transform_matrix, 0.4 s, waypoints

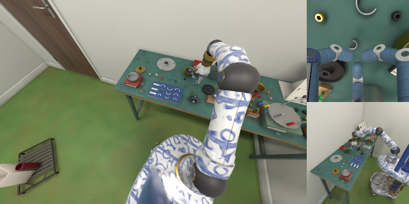R 590 221 49, 0 0 -100, 94 35 0, 14, tips 0 -15 133, 13 7 132, -13 7 132. Base. Camera -6 189 626, 40 28 -87, 58 -82 0
matrix: -0.348 0.937 -0.001 0.590 0.937 0.348 0.004 0.221 0.004 0.000 -1.000 0.049; gripper: 0.014; thumb: 0.000 -0.015 0.133; index: 0.013 0.007 0.132; middle: -0.013 0.007 0.132
base: 0.000 0.000 0.000

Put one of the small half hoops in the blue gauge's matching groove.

matrix: -0.364 0.931 -0.003 0.595 0.931 0.364 0.006 0.216 0.007 0.000 -1.000 0.048
